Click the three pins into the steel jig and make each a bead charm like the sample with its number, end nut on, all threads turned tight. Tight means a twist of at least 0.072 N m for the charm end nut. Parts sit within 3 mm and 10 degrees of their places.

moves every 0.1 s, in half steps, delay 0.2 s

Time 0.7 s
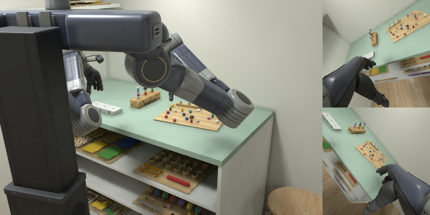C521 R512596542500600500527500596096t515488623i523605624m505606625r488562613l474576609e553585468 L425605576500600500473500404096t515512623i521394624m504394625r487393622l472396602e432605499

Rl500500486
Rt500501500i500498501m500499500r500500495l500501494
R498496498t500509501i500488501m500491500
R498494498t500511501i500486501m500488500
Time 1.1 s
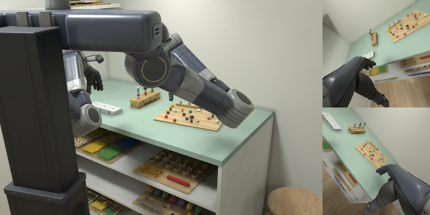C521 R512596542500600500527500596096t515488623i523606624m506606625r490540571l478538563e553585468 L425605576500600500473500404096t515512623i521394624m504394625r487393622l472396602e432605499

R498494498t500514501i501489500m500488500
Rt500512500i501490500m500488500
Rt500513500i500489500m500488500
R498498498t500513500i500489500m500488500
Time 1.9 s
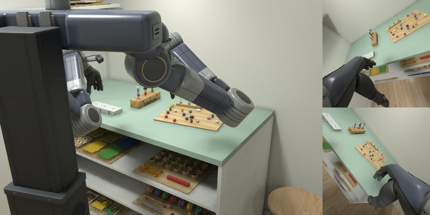C521 R512595542500600500527500596049t515515624i524578626m506580625r490540566l478539560e553584469 L425605576500600500473500404096t515512623i521394624m504394625r487393622l472396602e432605499

Rt500510500i500494500m500495500
Rt500503500i500496500m500494500
Rt500504500
R498498498t500502499i500497499m500498499
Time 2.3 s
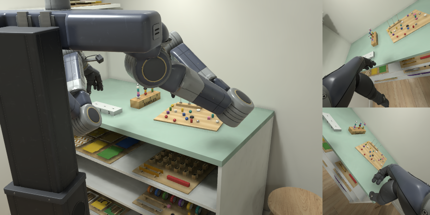C521 R512595541500600500527500596023t515526625i524564626m506566626r490540566l478539560e553584469 L425605576500600500473500404096t515512623i521394624m504394625r487393622l472396602e432605499

Rt500503500i500500499m500499500
Rt500502500 B505502503
B512505509
B519508514
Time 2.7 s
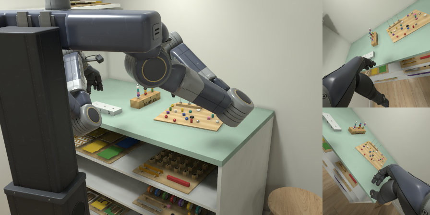C521 R512595541500600500527500596017t515530624i524561625m506563625r490540566l478539560e553584469 L425605576500600500473500404096t515512623i521394624m504394625r487393622l472396602e432605499

B526510519
B534513524
B540516529
B544518532
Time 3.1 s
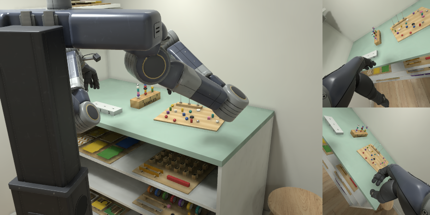C521 R507595552500600500523500597016t515531624i524562625m506562626r490540566l478539560e551584483 L419604584500600500477500403096t515512623i521394624m504394625r487393622l472396602e429605507

B548520535
B551522538
B553523540
B554523541
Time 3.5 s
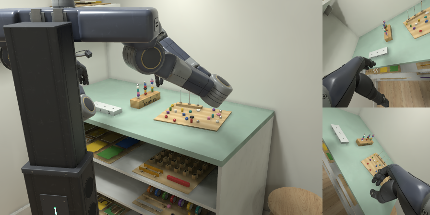C521 R493595580500600500513500599016t515531624i524562625m506562626r490540566l478539560e544584515 L403605603500600500487500401096t515512623i521394624m504394625r487393622l472396602e420605527

B555523541
B554523540
B552522538
B549520536
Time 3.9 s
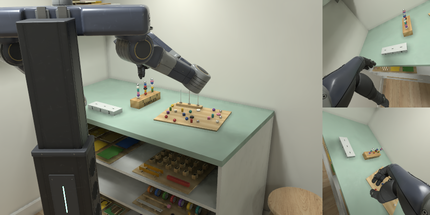C521 R472595612500600500501500600016t515531624i524562625m506562626r490540566l478539560e531584554 L379605623500600500499500400096t515512623i521394624m504394625r487393622l472396602e406605550

B545518533
B540516529
B534514525
B528511521
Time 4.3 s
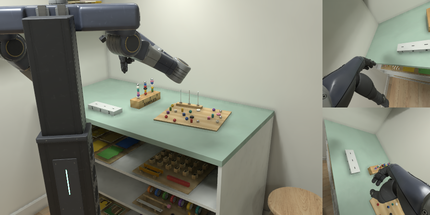C521 R451595637500600500491500600016t515531624i524562625m506562626r490540566l478539560e514584587 L358605638500600500509500400096t515512623i521394624m504394625r487393622l472396602e391605570

B521508516
B514506510
hold
hold
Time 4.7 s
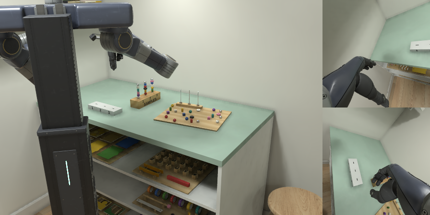C521 R434595654500600500483500599016t515531624i524562625m506562626r490540566l478539560e503584606 L341605648500600500517500401096t515512623i521394624m504394625r487393622l472396602e381605580

hold
hold
hold
hold
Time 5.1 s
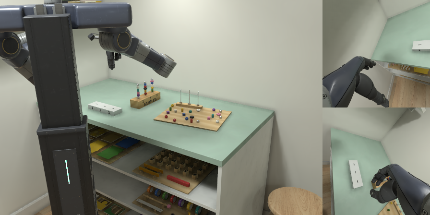C521 R433595654500600500482500598016t515531624i524562625m506562626r490540566l478539560e502584608 L340604648500600500518500402096t515512623i521394624m504394625r487393622l472396602e380605581

hold
hold
hold
hold
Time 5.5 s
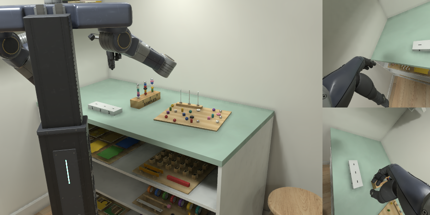C521 R433595655500600500482500598016t515531624i524562625m506562626r490540566l478539560e502584608 L340605649500600500518500402096t515512623i521394624m504394625r487393622l472396602e380605582

hold
R498508498e498508502 L498508498e500508502
R498522498e498524502 L498524498e500522502
R498536498e500536500 L500536498e500536500
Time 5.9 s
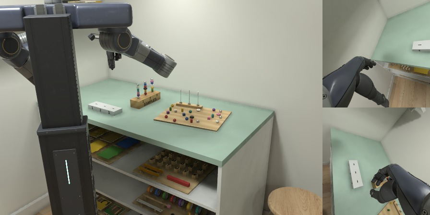C521 R433595655500600500482500598016t515531624i524562625m506562626r490540566l478539560e502584608 L340605648500600500518500402096t515512623i521394624m504394625r487393622l472396602e380605581

R500540498e500540500 L500540498e498540500
R499536496e500540502 L500536498e501538504
R499524496e498528502 L497524496e501526504
L497508496
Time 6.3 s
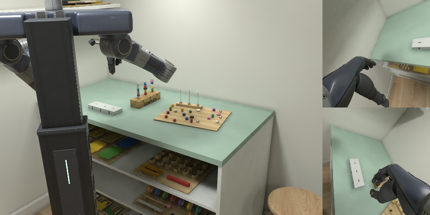C521 R433603655500600500482500598016t515531624i524562625m506562626r490540566l478539560e502591607 L340612648500600500517500402096t515512623i521394624m504394625r487393622l472396602e380612581

hold
hold
hold
hold
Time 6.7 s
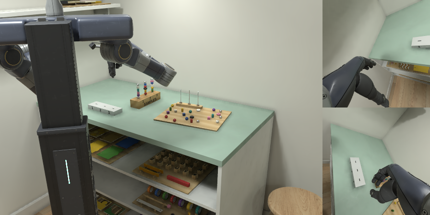C521 R433606655500600500482500598016t515531624i524562625m506562626r490540566l478539560e502595608 L340615648500600500518500402096t515512623i521394624m504394625r487393622l472396602e380615582

R519504503500504500500
R540510508500506500500
R565516513500510500500
R582520518502514500500e531516439
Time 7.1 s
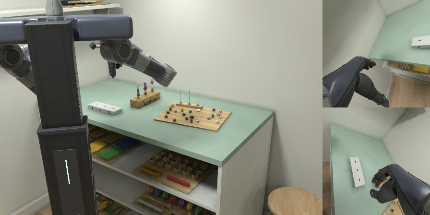C521 R435606655500600500483500599016t515531624i524562625m506562626r490540566l478539560e502595606 L340615648500600500518500402096t515512623i521394624m504394625r487393622l472396602e380615581

R592522521502514500500e531514435
R596522522500514500500e523516436
R596524522500516500500e516514441
R594524520502516500500e512512446
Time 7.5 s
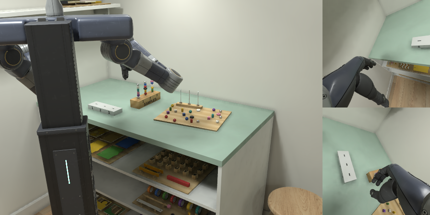C521 R452611659500600500493500600016t515531624i524562625m506562626r490540566l478539560e509599593 L340615648500600500518500402096t515512623i521394624m504394625r487393622l472396602e380615582

R594524520502516498500e510510456
R596522522500516498500e507506465
R596522522500516500500e504504471
R594524522502516500500e504502475
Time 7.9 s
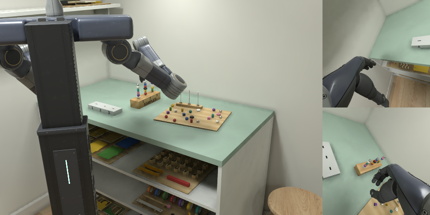C521 R474616665500600500505500600016t515531624i524562625m506562626r490540566l478539560e512602581 L340615648500600500518500402096t515512623i521394624m504394625r487393622l472396602e380615582

R594524520502516498500e506500483
R596522520502516498500e504498489
R596522522502516500500e503496495
R596522522502516500500e504492501
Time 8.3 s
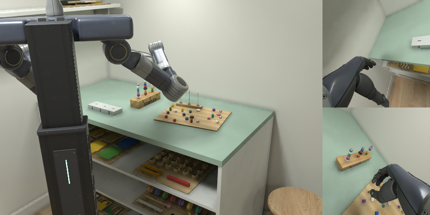C521 R495622670500600500517500599016t515531624i524563625m506562626r490540566l478539560e513602576 L340615648500600500518500402096t515512623i521394624m504394625r487393622l472396602e380615582

R594522522502516498500e507490507
R594522522502514498500e506488513
R594522522502514500500e507486517
R594522520502516500500e506484523
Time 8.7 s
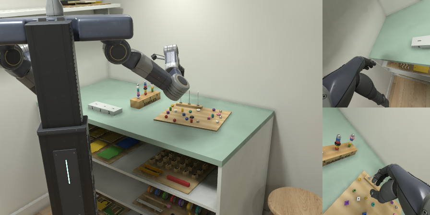C521 R517627676500600501529499596016t515531624i524563625m506562626r490540566l478539560e514600575 L340615648500600500518500402096t515512623i521394624m504394625r487393622l472396602e380615582

R588520521502516498500e504482528
R580516520502514498500e504480530
R561512515502510498500e504482528
R540506508502506498500
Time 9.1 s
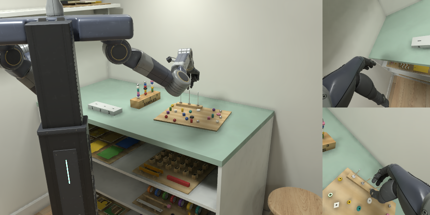C521 R539633681500600501539499592016t515531624i524563625m506562626r490540566l478539560e516597580 L340615648500600500518500402096t515512623i521394624m504394625r487393622l472396602e380615582

R519500503
R504496499500502500500
hold
hold
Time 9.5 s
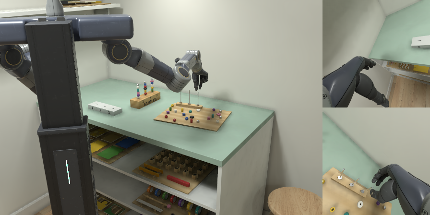C521 R549635684501600501544498590016t515531624i524563625m506562626r490540566l478539560e516594584 L340615648500600500518500402096t515512623i521394624m504394625r487393622l472396602e380615582

hold
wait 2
R496496501
hold
hold
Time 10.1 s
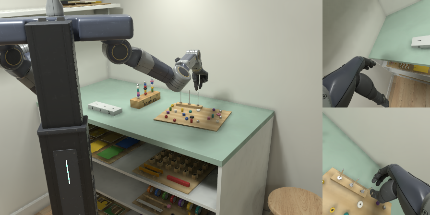C521 R549635684501600501545499589016t515531624i524563625m506562626r490540566l478539560e516594584 L340615648500600500518500402096t515512623i521394624m504394625r487393622l472396602e380615582

R499498496
hold
R502508498
R504524497
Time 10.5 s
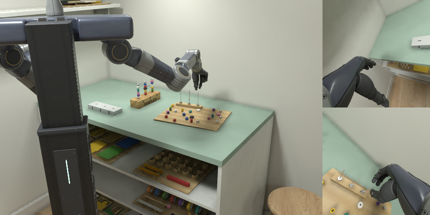C521 R549635684501600501545499590016t515531624i524563625m506562626r490540566l478539560e516594585 L340615648500600500518500402096t515512623i521394624m504394625r487393622l472396602e380615582

R504544497
R502564498502500498500
R500574498
R500574498
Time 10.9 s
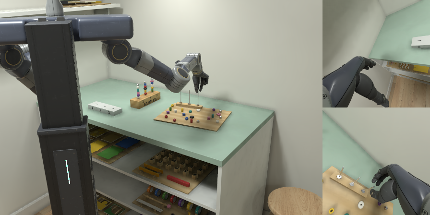C521 R550641684500600501545499590016t515531624i524563625m506562626r490540566l478539560e515595585 L340615648500600500518500402096t515512623i521394624m504394625r487393622l472396602e380615582

R500562498
R497548496e491508507
R497528496
hold
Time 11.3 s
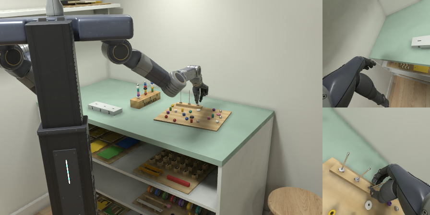C521 R550657684501600502545498590016t515531624i524563625m506562626r490540566l478539560e511601586 L340615648500600500518500402096t515512623i521394624m504394625r487393622l472396602e380615582

R497502496
hold
hold
R497500496m501501500
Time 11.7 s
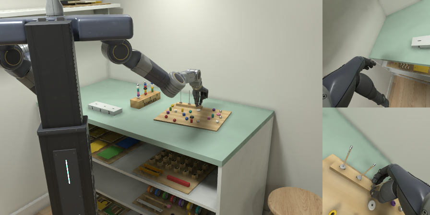C521 R550660684502600502544497590016t515531624i524563625m506562625r490540566l478539560e510601587 L340615648500600500518500402096t515512623i521394624m504394625r487393622l472396602e380615582

Rt500504500i500497500m501497500
R497498496t500505500m500496500
Rt500505500i500501500
Rt500501500m500495500
Rm500495500
Rt500504499i499498500m500499500l500500499
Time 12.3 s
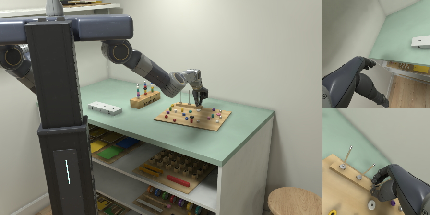C521 R550660684501600502545498589012t515534625i524562625m506559625r490540566l478539560e510601586 L340615648500600500518500402096t515512623i521394624m504394625r487393622l472396602e380615582

Rt500509498i499496500m500500499r500500497l501500497
hold
Rm500498499r500500497l501501497
R500496500r500500497l500500497
